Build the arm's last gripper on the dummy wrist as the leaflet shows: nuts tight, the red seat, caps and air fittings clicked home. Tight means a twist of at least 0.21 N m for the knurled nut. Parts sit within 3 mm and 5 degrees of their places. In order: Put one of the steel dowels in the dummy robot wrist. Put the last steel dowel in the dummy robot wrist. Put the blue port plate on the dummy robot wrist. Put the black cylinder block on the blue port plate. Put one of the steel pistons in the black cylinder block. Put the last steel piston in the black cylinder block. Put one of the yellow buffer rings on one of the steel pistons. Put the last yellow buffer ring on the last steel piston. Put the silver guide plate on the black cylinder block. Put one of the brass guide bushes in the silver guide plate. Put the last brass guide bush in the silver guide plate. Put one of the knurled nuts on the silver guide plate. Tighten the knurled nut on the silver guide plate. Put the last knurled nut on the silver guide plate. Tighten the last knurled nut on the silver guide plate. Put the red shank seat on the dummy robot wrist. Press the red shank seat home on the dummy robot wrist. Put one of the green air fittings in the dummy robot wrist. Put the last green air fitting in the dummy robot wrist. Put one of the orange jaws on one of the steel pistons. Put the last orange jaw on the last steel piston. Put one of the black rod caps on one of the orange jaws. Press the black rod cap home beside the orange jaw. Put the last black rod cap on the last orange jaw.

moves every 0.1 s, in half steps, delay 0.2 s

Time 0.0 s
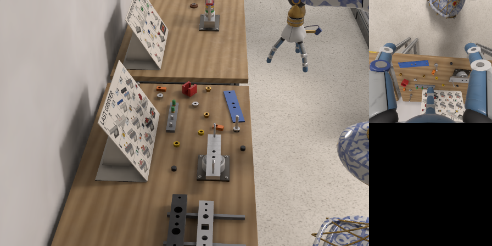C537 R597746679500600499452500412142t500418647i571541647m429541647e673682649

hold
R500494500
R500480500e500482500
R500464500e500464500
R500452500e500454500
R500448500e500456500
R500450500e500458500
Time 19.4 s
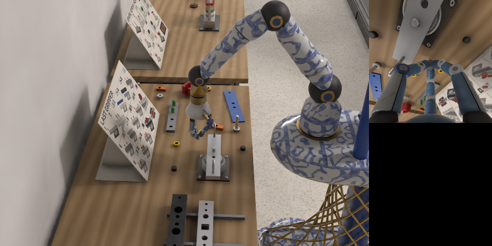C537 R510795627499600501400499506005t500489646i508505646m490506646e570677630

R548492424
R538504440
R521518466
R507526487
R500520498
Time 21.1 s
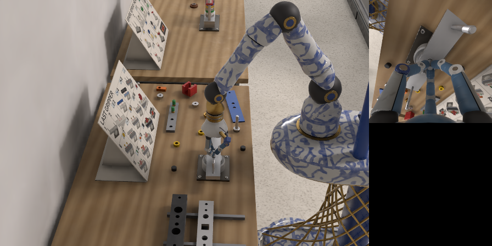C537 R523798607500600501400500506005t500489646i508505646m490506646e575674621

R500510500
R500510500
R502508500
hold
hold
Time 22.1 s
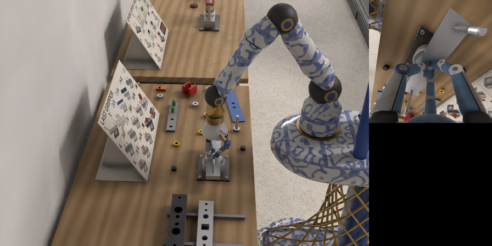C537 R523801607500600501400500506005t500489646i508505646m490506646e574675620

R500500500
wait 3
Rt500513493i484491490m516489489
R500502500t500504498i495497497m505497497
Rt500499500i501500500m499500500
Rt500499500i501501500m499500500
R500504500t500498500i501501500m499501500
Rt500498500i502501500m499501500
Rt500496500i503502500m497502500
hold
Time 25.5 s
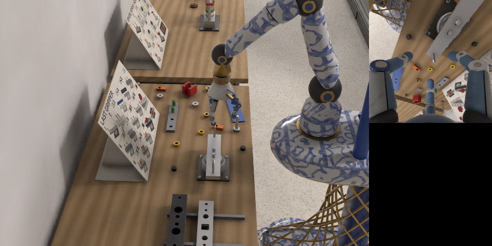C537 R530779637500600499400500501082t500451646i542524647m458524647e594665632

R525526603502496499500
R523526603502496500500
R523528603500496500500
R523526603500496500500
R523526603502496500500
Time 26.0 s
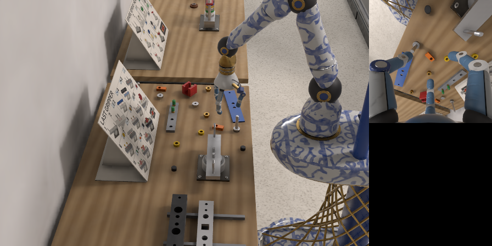C537 R536786664500600500400500497082t500451646i543524647m458524647e591667640

R525526603502496500500
R525528603502496499500
R524530601502496499500
R521538594502496500500
R518544583502496500500
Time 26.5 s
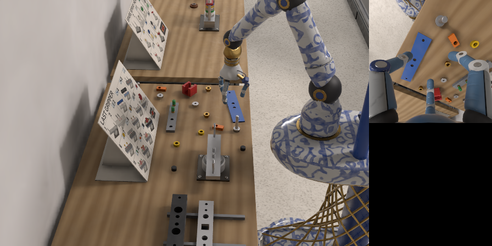C537 R543793692500600499400500493082t500451646i543524647m458524647e585673653

R514552559502496500500
R508556535
R503546513
R500534502
R499518498
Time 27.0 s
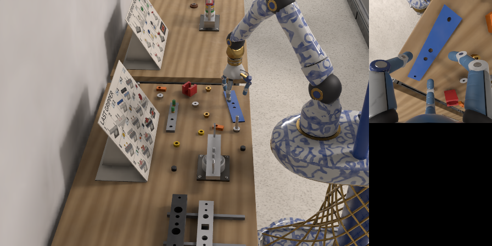C537 R547806711500600499401500489082t500451646i543524647m458524647e580682668

hold
hold
hold
hold
R496510501t500502500i497499500m502499500
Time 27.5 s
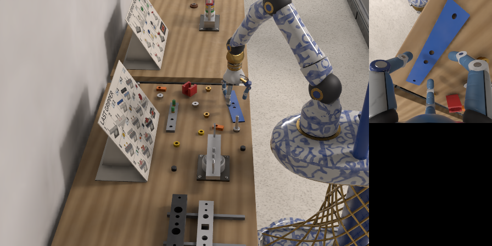C537 R547810711500600500401500490082t500451646i543524647m458524647e578684670

R492520500t500509499i489494498m511494498
R492524498500498500500t500503500i497498500m503498500
R494524499t500510499i488493498m512493498
R498520500t500497501i504502501m496502501
R500514502
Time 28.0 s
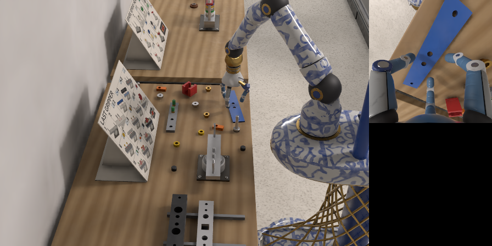C537 R546815711500600500401500489069t500457646i536521646m464521646e576687672

R500506500500500502500
Rt500498500
hold
hold
hold
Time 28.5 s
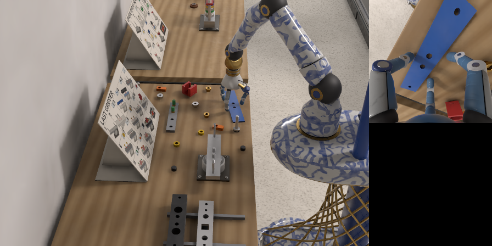C537 R545817711499600500401499489075t500454647i540523647m460523647e576688673

R502502500
R502506500
R500506500
R500504500
R500504500
R500504500
R500504500
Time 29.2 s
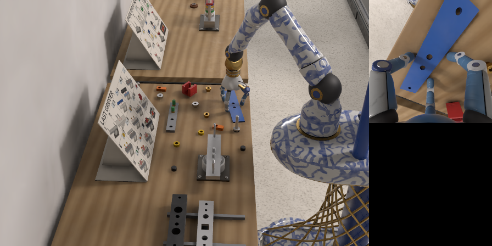C537 R546818711499600500401499489076t500454647i540523647m460523647e575689674

R500504500
R500504500
R500500500
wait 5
R500498500t500501500i499500500m501500500
Rt500507500i494497500m506497500
Rt500512500i490494500m511494500
Rt500512500i490494500m511494500
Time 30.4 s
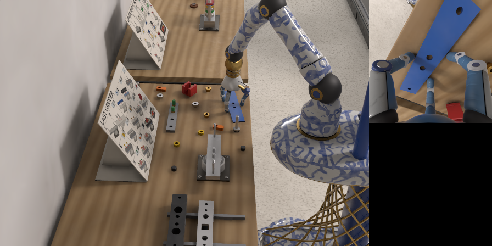C537 R546819711499600500401499489076t500454647i540523647m460523647e575689674

Rt500501500m507496500
Rt500505498i495496498m504496498
Rt500506498m504496498
Rt500510498i494495498m506495498
R500500500
hold
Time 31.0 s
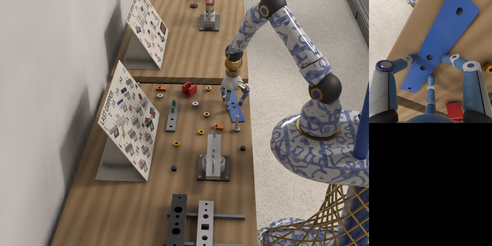C537 R546818711499600500401499489057t500460647i530519646m471519646e575689674

Ri496495499
Rt500506499i494495498m506494498
Rt500507499i493494498m507494498
Rt500508498i493493497m507493497
Rt500509498i493492497m507492497
Rt500510498i492492497m508492497
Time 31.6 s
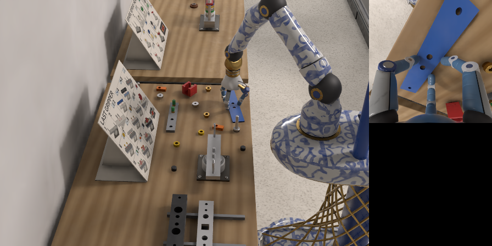C537 R545818711499600500401499489048t500466646i525518645m475518646e575689674

Rt500511497m508491496
Rt500512497i491491496m509490496
hold
Rt500514496i491490495m509489495
R502500500
R502482500
R502458500
R500432500
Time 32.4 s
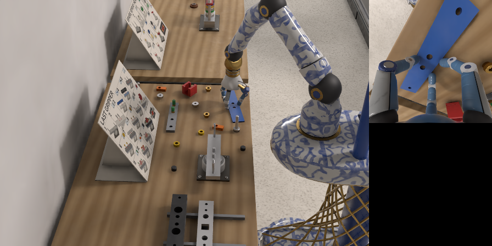C537 R545818711500600500401500489044t500466646i522518645m478518645e575689674

R499416496
R496406483500502500500
R490404465500504500500
R480416439500506498500
R474436417500506498500
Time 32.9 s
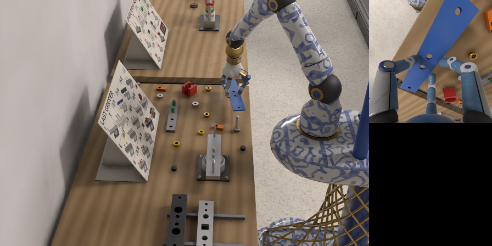C537 R545800710499600500401499489044t500465646i522517645m478517645e582679665

R469458403
R466474397498504500500
R465482394498506500500
R464484392498506500500
R466486392498504500500
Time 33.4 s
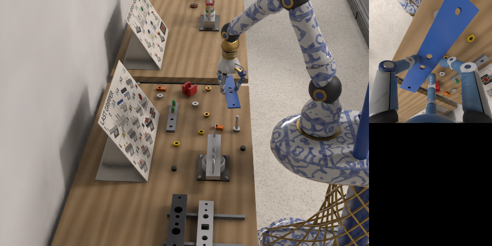C537 R539785688499600501400499494044t500465646i522517645m478517645e588670649

R465486394498504500500
R465486394498504500500
R465486394500504500500
R466486392500504500500
R466484392498506500500
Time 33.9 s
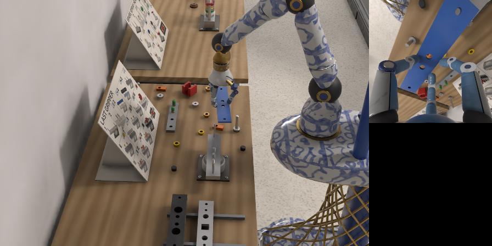C537 R529781660500600501400500499044t500465646i522517645m478517645e590667638

R465484394
R466486397498504501500
R466490397500504502500
R469494401500504500500
R472506416498504500500
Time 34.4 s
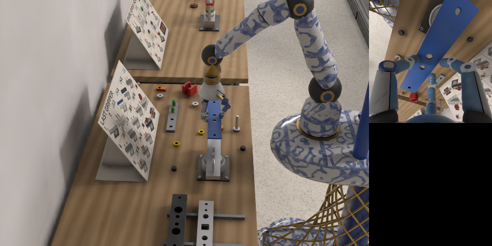C537 R520778631500600501400500503044t500465646i522517645m478517645e587668630

R479516437
R489524464
R495526486500500502500
R500516500
R501504502
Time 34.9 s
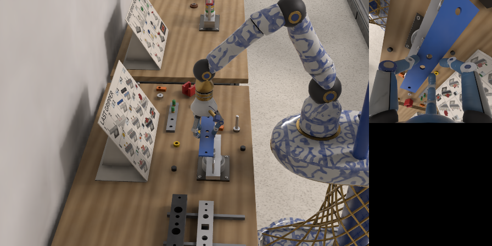C537 R514780612500600501400500506044t500465646i522517645m478517645e580671624

hold
hold
hold
R502498500
R506500500
R511500499500500498500
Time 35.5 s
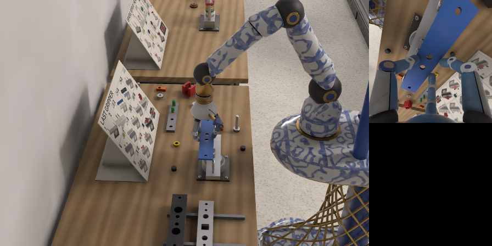C537 R514783612500600501400499506044t500465646i522517645m478517645e579672624

R513498499
R513498499
R513498499498500500500
R511498499499500498500
R510498501
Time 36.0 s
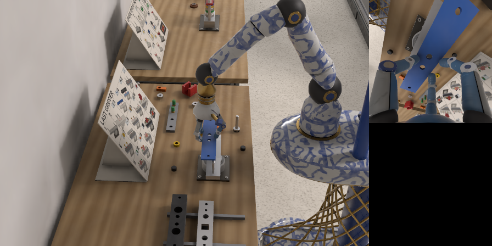C537 R516783611500600501400500506044t500465646i522517645m478517645e580671624

R511500499
R513500499
R511502499
R508504500
R504508501
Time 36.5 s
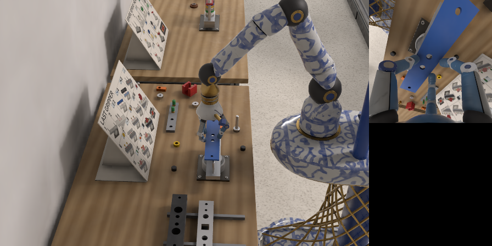C537 R519783611501600500400501506044t500465646i522517645m478517645e582670624

R500508500
R500510500
R500510500
R500510500
R500510500
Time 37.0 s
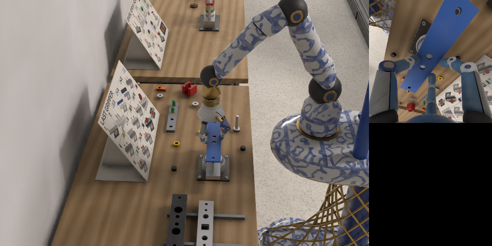C537 R520785611501600500400501506044t500465646i522517645m478517645e581671624

R500510500
R500510500
R502510500
R502510500
R500508500
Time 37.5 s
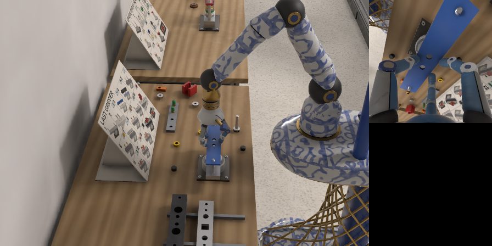C537 R520788611501600500400501506044t500465646i522517645m478517645e579672624

R500510500
R500510500
R500510500
R500508500
R500510500
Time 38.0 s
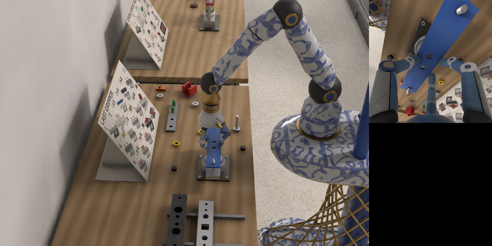C537 R520791611501600500400501506044t500465646i522517645m478517645e578673623

R500510500
R500510500
R500508500
R500508500
R500510500
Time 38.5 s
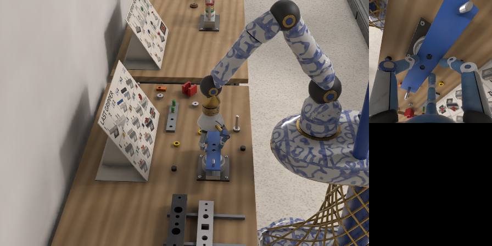C537 R520794611501600500400501506044t500465646i522517645m478517645e576674623

R502510500
R502510500
R500510500
R500510500
R500510500
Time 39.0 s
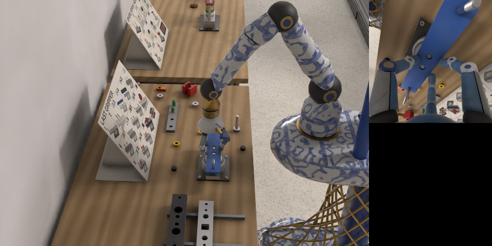C537 R520797611501600500400501506044t500465646i522517645m478517645e574675623

R500510502
R500510502
R500506500
R500498500
hold
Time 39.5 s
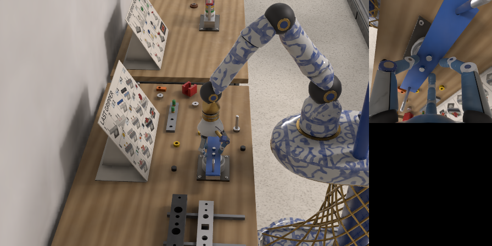C537 R520801611501600500400501506044t500465646i522517645m478517645e572676622

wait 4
Rm510491495
R502500500t500512497i494493497m507492497
Rt500502499i504498500m496498500
Rt500492500i514505502m486505501
Rt500489500i518506502m482506502
Rt500487500i516506501m483507501
Ri508503500m492503500
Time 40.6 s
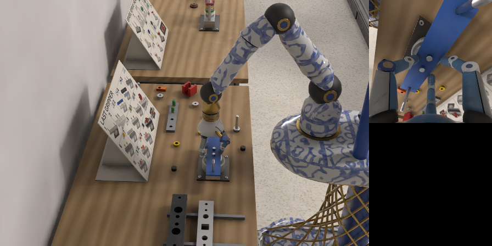C537 R520801611501600500400501506055t500462646i529519646m471519646e572676622

Rt500498500
hold
R500498500
Rt500501500
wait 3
R500498500
hold
hold
R500496500t500499500
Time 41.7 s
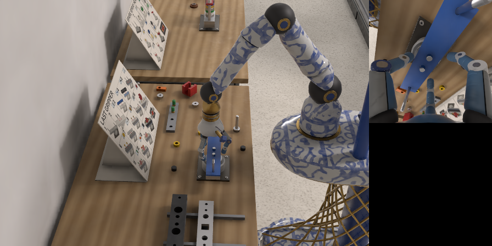C537 R520800611501600500400501506076t500454646i540523646m460523646e572676622

R500480500t500494500i506503500m495503500
R500458500t500493500m494503500
R500436500
R497420495
R489414477
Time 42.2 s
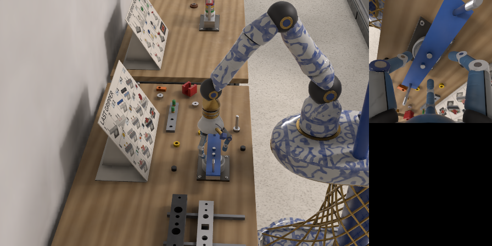C537 R520796611501600500400501506085t500449646i544525646m457525646e575674623

R480420456
R469454428
R459492409
R457522402
R459536403
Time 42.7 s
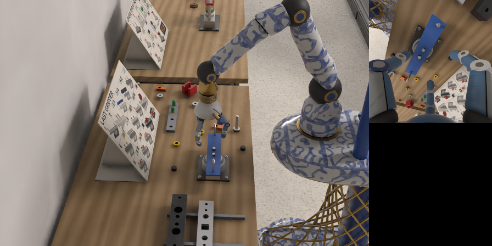C537 R516777602501600500400501506090t500447646i546526646m454526646e582671621

R461542403
R461546403
R458546405499500504500
R458544405
R460544405
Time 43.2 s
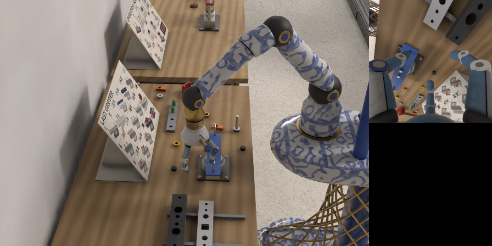C537 R505785576502600501400502506090t500447646i546526646m454526646e567683609

R460544405
R460544407
R463542412497500503500
R468536424
R473530435
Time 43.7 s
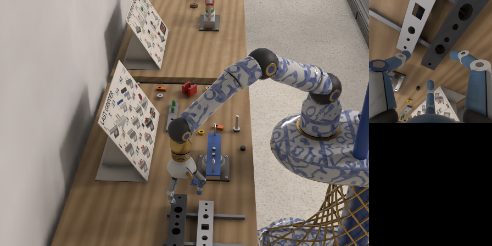C537 R495797551502600501400501507090t500447646i546526646m454526646e556703593

R479524451
R486518467
R491508485
R497502495
hold
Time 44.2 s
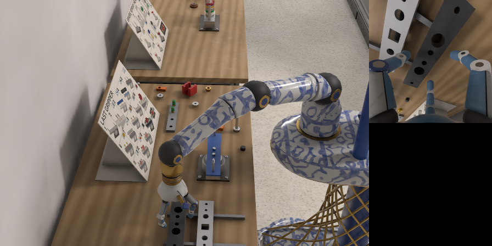C537 R488804536501600500400501507090t500447646i546526646m454526646e552724584

hold
hold
R502508500t500502500i498499500m503499500
R502516500t500507500i491495500m509495500
R502524500t500502500i497499500m503499500
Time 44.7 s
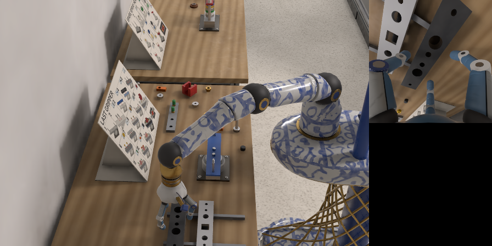C537 R488804535500600500400500507090t500447646i546526646m454526646e552725583

R502528500500500502500t500508500i491495500m509495500
R502526500t500499500i503502500m497502500
R502520500
R502514500
R500508500
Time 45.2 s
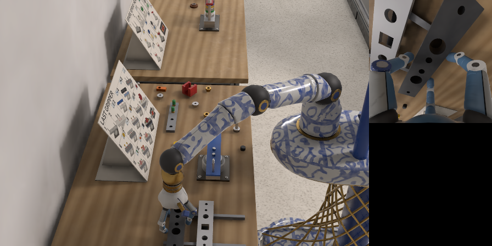C537 R489811535499600500400499507077t500453646i540523646m460523646e551726583

hold
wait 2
Rt500506500i495497500m505497500
Rt500511500i490494500m510494500
Rt500512500i490494500m510494500
Rt500512500i490494500m510494500
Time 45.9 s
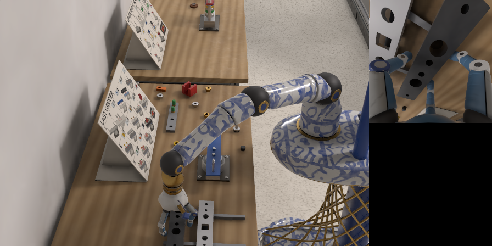C537 R489813535499600500400499507082t500451646i543525646m458525646e551727583

Rt500504499i496497499m504497499
Rt500513496i485490495m515490495
Rt500523493i475484490m525484490
Rt500526492i475483489m525483489
Rt500530490i479482490m521481490
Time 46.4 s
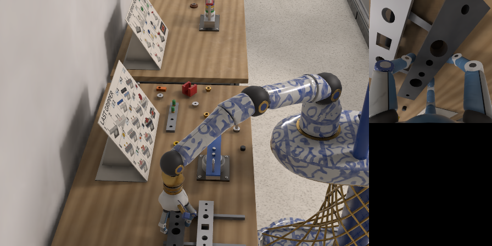C537 R489812535499600500400499507064t500458647i534521647m466521646e551727583

Rt500531489i486481492m514481492
Rt500529491i488480493m512480493
hold
Ri489479492m511479492
R502492507
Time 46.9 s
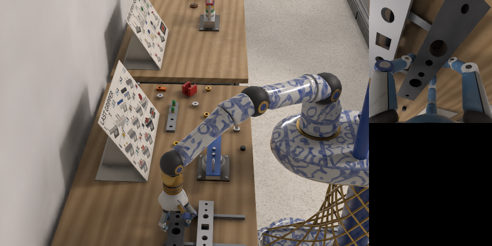C537 R489813535500600500400500507050t500459646i522518644m478519644e551727583

R506480516i490479492m510478492
R510466534
R515460553t500530490i491479492m508479492
R521454571
R526452585i493479493m507478493
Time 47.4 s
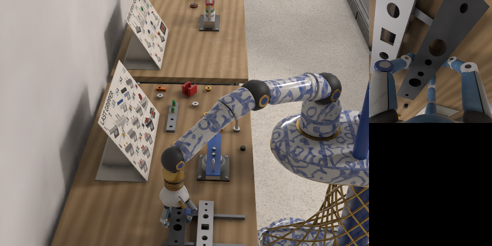C537 R490810539499600500400499507050t500458647i522517644m478517644e552720585

R528452592
R528454594t500531490i494479493m506478493
R528456594
R528456594i480486489m519486489
R528456594
